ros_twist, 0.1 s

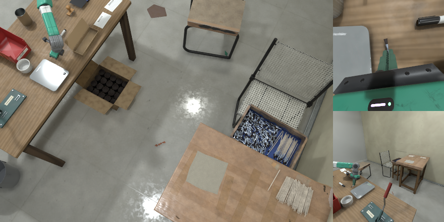R 561 35 230, 7 -36 -93, -98 -20 1, 3. Base. Camera 1058 1168 1867, -29 -16 -94, -49 87 0

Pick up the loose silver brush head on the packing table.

twist: {linear: {x: 0.009, y: -0.035, z: 0.002}, angular: {x: 0.03, y: -0.03, z: 0.69}}
gripper: {position: 0.000}
cmd_vel: {linear: {x: 0.000, y: 0.000}, angular: {z: 0.00}}
